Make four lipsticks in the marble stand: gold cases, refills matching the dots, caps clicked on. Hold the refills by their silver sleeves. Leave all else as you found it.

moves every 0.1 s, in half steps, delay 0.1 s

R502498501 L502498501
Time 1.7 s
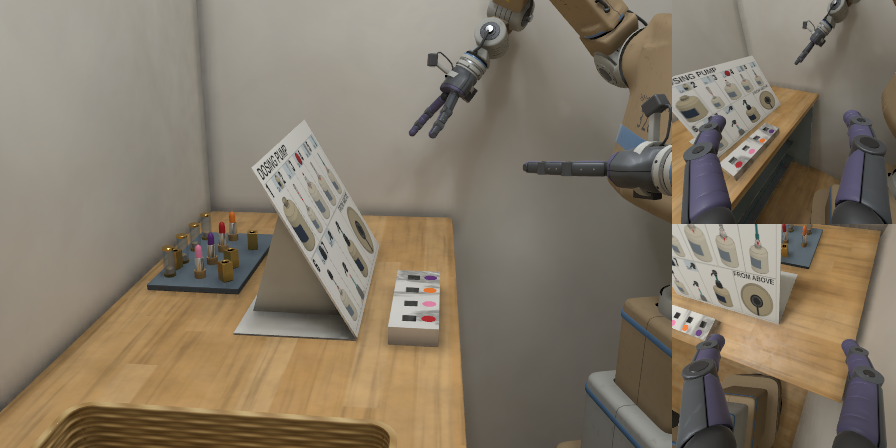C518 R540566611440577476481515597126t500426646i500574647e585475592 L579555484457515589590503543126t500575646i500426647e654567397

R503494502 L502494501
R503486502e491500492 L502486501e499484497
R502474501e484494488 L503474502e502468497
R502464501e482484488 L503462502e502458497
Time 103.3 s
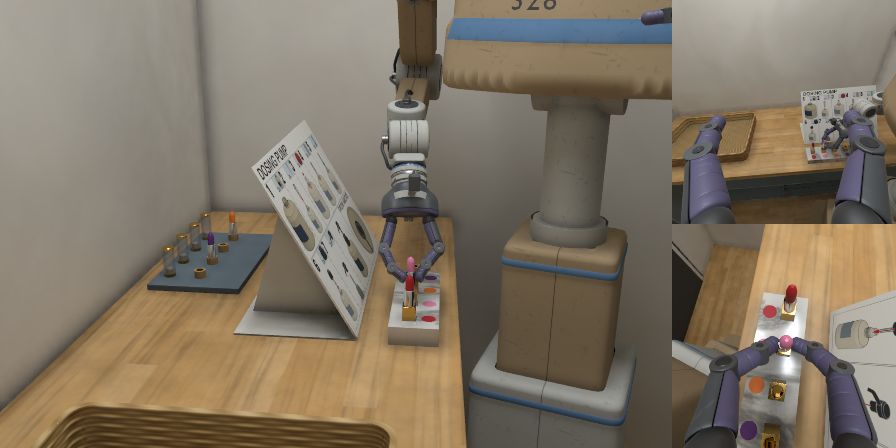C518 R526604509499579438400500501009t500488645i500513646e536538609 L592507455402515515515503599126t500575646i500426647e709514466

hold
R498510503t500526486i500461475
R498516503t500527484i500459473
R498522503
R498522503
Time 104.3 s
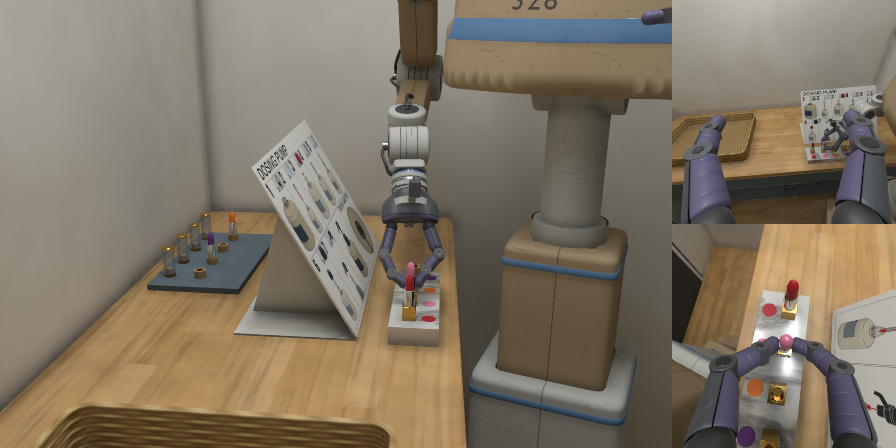C518 R526606508499578437400500501008t500488645i500513646e536539608 L592507455402515515515503599126t500575646i500426647e708514466

R497506505t500507497i500488496
R497500505t500499500i500501500
R498498503t500497500i500503500
Rt500496500i500505500
Rt500493500i500507500
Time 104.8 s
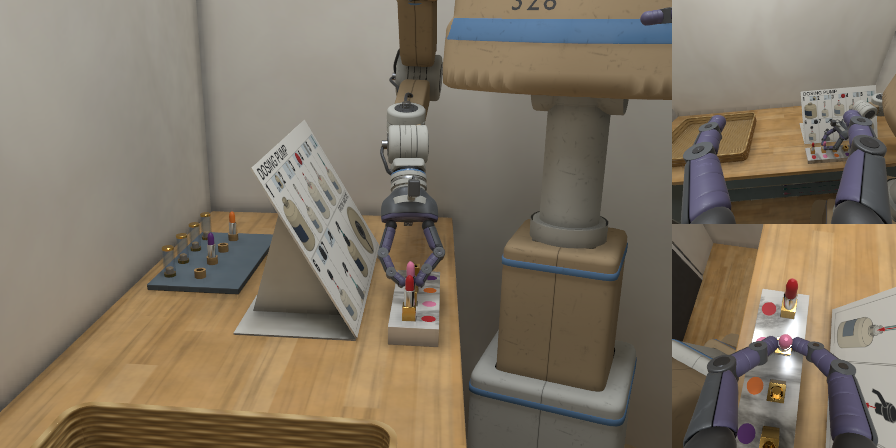C518 R526606509499579439400500501013t500486645i500515646e536539608 L592507455402515515515503599126t500575646i500426647e708514465

R501496503t500493500
R501484503t500495501i500504501
R499470502t500498501
R495454497497500501500
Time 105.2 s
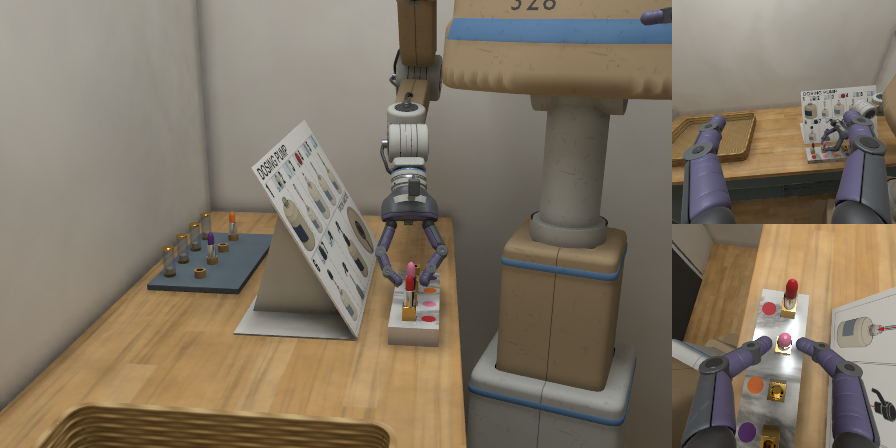C518 R526605509499579439400500502026t500478645i500521646e537538609 L592507455402515515515503599126t500575646i500426647e709514466

R489442491493496501500
R475430479484490500500
R460426464476484498500
R449422456470480497500
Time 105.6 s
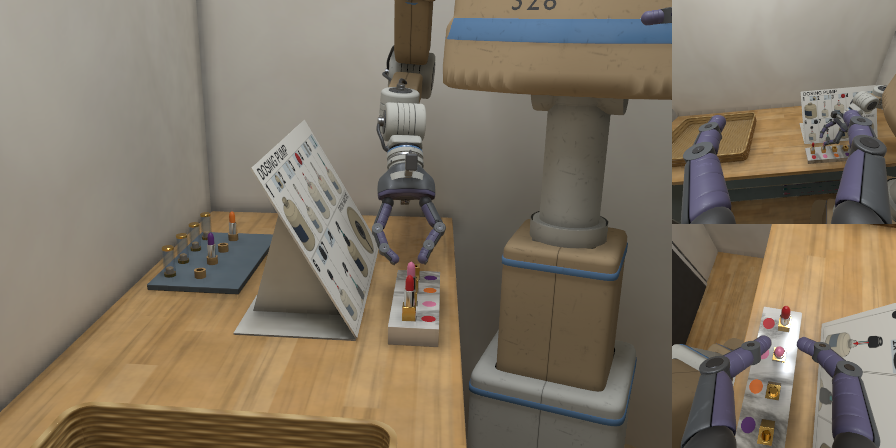C518 R524594506500575434400499499028t500478646i500522647e530537611 L592507455402515515515503599126t500575646i500426647e709514466

R443422454471478495500
R438420459475478495500
R434420463481480496500
R430418470486482497500
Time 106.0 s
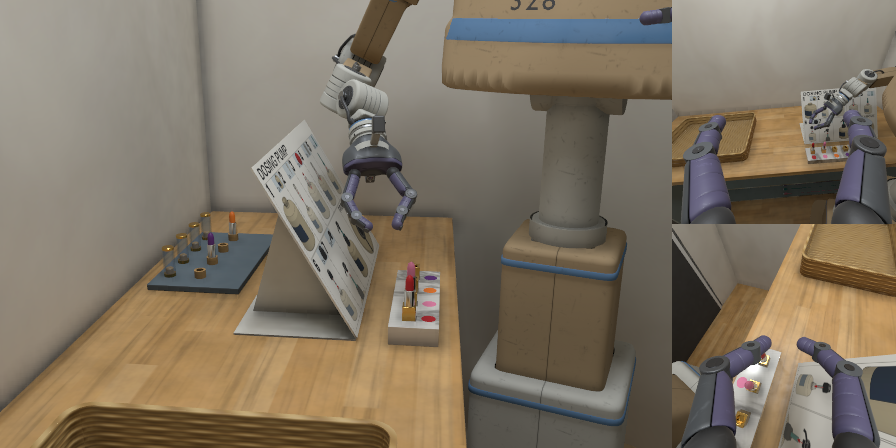C518 R512577496513561422401500484027t500478646i500522647e503533608 L591507455402515515515503599126t500575646i500426647e709514466

R426418477490484497500
R423418487497486498500
R421422495502490501500
R416428506505494503500
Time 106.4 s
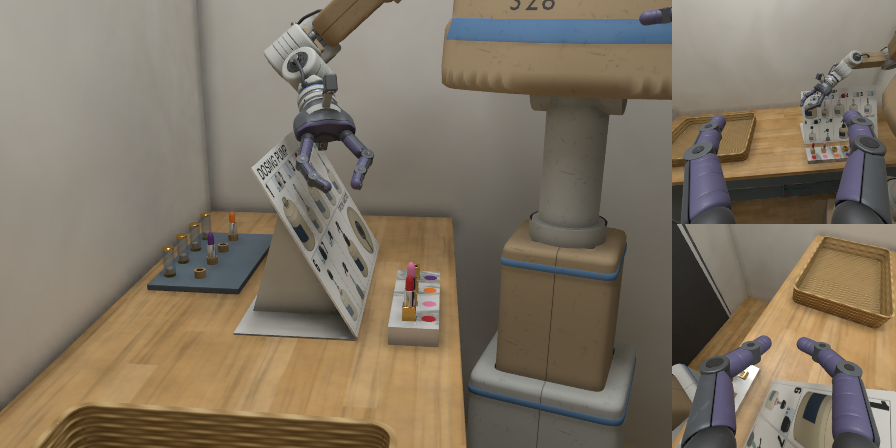C518 R497560491524555420404500472027t500478646i500522647e481520602 L591507455402515515515503599126t500575646i500426647e709514466

R412434517510496503500
R412446531511502504500
R411456544513506505500
R416476556511510504500
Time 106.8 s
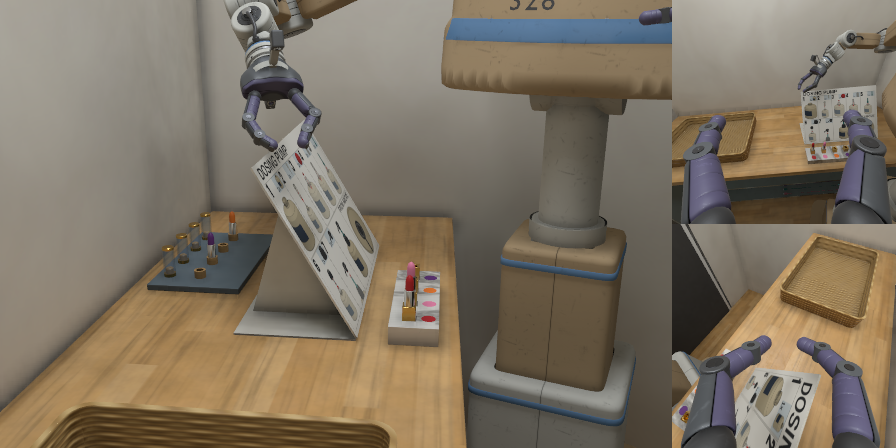C518 R478546494524561425405500469027t500478646i500522647e471505601 L591507455402515515515503599126t500575646i500426647e709514466

R416490568511514504500
R423508576510518503500
R428520579508518502500
R433532584506518501500
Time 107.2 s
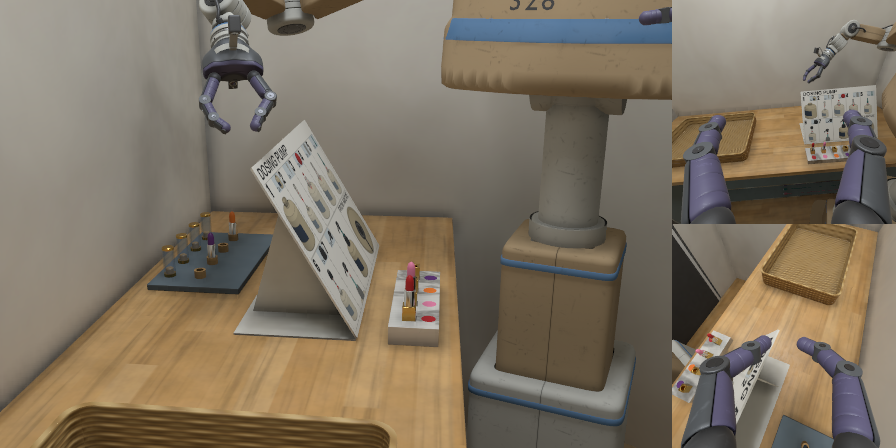C518 R461544507516567427402500478027t500478646i500522647e474504605 L591507455402515515515503599126t500575646i500426647e709514466

R437540584504518500500
R441546584502518501500
R443552585499518502500e534508530
R448556585496516503500
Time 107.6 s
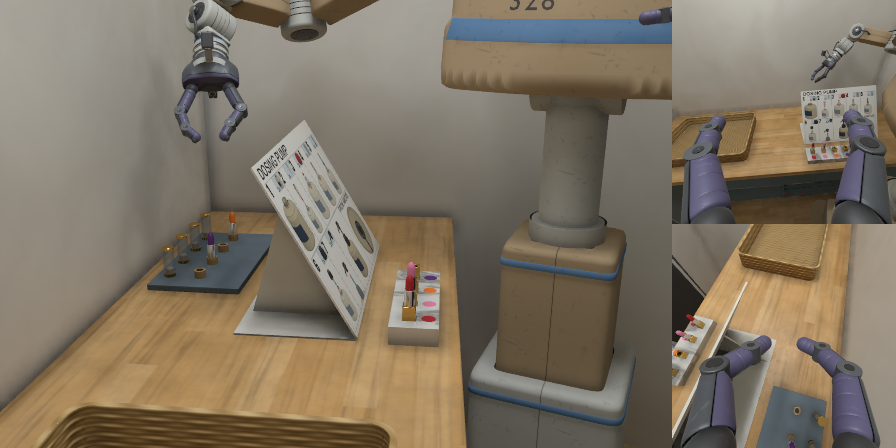C518 R446551524508568427400501490027t500478646i500522647e480508611 L591507455402515515515503599126t500575646i500426647e709514466

R449558586495516502500
R454560587493516501500
R459562585493516501500
R465562588495516502500
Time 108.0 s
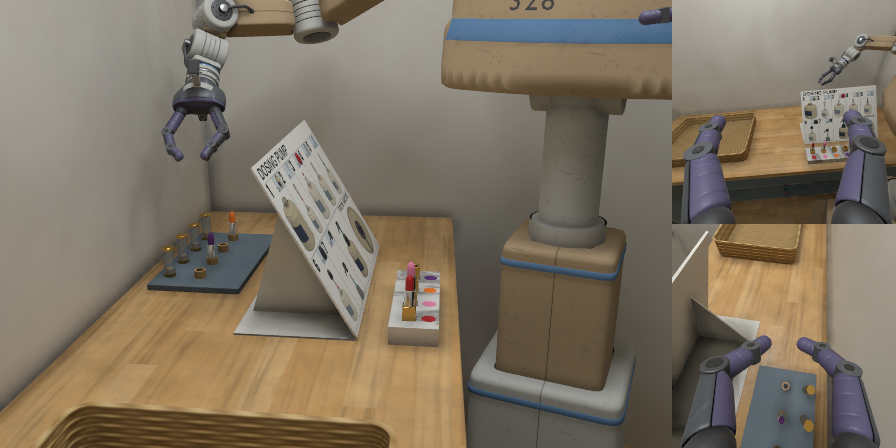C518 R435563541500565424400501501027t500478646i500522647e485509615 L591507455402515515515503599126t500575646i500426647e709514466

R471562589495516502500
R481560592496516503500
R490558591499518502500
R500556594504520500500
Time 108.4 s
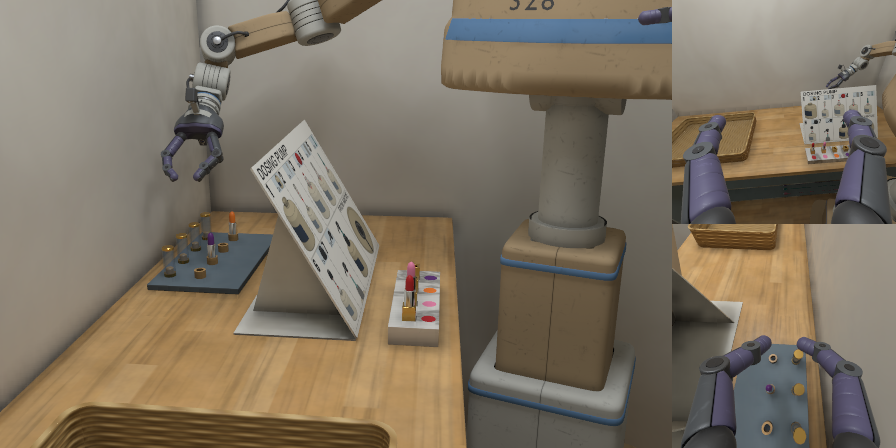C518 R428576560491561421401500512027t500478646i500522647e485509615 L591507455402515515515503599126t500575646i500426647e709514466

R512552594507520499500
R526548597511522497500
R537542594514524496500
R541536587516522495500
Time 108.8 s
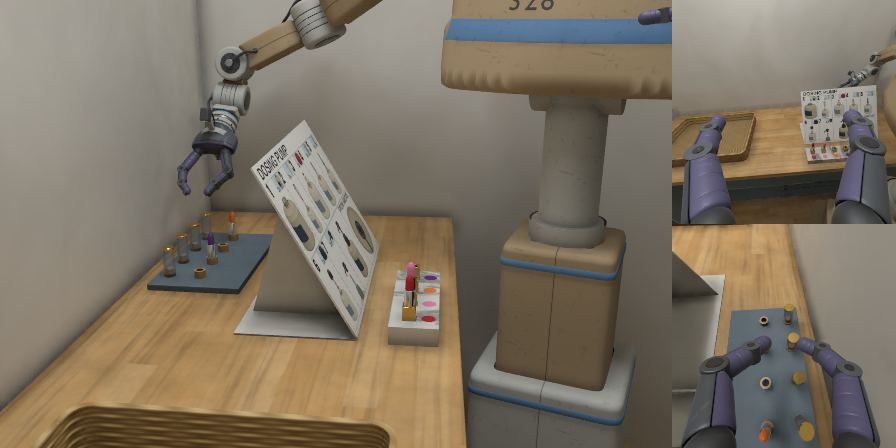C518 R429588580480564426404501527027t500478646i500522647e488511616 L591507455402515515515503599126t500575646i500426647e709514466

R543534579516520495500
R538530563516518495500
R531526547512514495500
R521520528509510496500
